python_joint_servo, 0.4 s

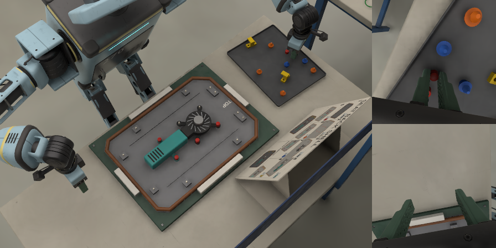R joints 122 83 -86 119 -85 98 -53, 392 -422 137, 0 0 -100, -100 2 0, 70. L joints 122 73 -111 84 94 -75 26, 483 541 11, 1 0 -100, 28 -96 0, 14. Torso joints 418. Base. Camera 1037 -492 1438, -38 31 -87, 67 74 -3
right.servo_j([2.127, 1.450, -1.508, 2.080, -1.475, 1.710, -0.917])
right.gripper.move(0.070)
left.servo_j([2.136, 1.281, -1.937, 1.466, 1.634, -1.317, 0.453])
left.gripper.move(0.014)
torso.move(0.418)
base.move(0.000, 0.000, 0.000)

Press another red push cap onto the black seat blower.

left.servo_j([2.150, 1.288, -1.925, 1.473, 1.633, -1.342, 0.454])
left.gripper.move(0.000)
